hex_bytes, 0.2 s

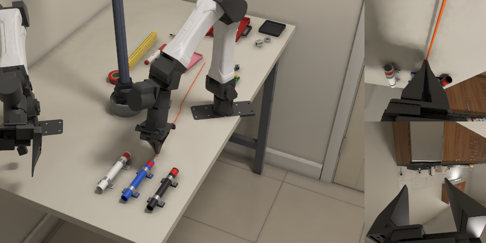R -406 927 917, 18 31 -93, 95 18 24, 75. L -63 1017 1099, -13 92 -36, 94 0 -34, 1. Camera 1836, 0 64 77, 100 -1 0

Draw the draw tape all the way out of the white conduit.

8008008008008008000006E37E8877800800800FFF
